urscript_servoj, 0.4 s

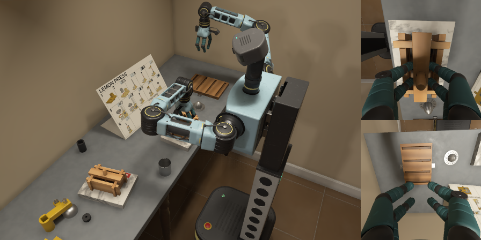R joints 141 65 -126 83 -72 104 106, 463 -429 284, 0 0 -100, 2 100 0, 26, tips 18 -21 131, 19 21 130, -19 21 131, -19 -20 131. L joints 95 18 -96 109 -87 84 90, 366 -12 99, 0 0 -100, 100 -1 0, 24, tips 19 20 130, 19 -20 131, -19 -20 131, -19 20 131. Torso joints 662. Base. Camera -170 977 1113, 37 -65 -67, -88 -48 -1
servoj([2.4641, 1.1294, -2.2029, 1.4562, -1.2484, 1.8073, 1.8419]) # right
rq_move(197) # right
set_thumb([0.018, -0.021, 0.131]) # right
set_index([0.019, 0.021, 0.130]) # right
set_middle([-0.019, 0.021, 0.131]) # right
set_ring([-0.019, -0.020, 0.131]) # right
servoj([1.6510, 0.3131, -1.6736, 1.9019, -1.5266, 1.4664, 1.5701]) # left
rq_move(200) # left
set_thumb([0.019, 0.020, 0.130]) # left
set_index([0.019, -0.020, 0.131]) # left
set_middle([-0.019, -0.020, 0.131]) # left
set_ring([-0.019, 0.020, 0.131]) # left
set_torso([0.662])
set_base([0.000, 0.000, 0.0000])

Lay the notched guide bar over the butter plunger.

set_thumb([0.018, -0.020, 0.131]) # right
set_ring([-0.019, -0.021, 0.131]) # right
servoj([1.6502, 0.3131, -1.6746, 1.9021, -1.5281, 1.4652, 1.5704]) # left
rq_move(183) # left
set_thumb([0.019, 0.024, 0.130]) # left
set_index([0.019, -0.024, 0.131]) # left
set_middle([-0.019, -0.024, 0.131]) # left
set_ring([-0.019, 0.024, 0.131]) # left
set_base([0.000, 0.000, 0.0003])
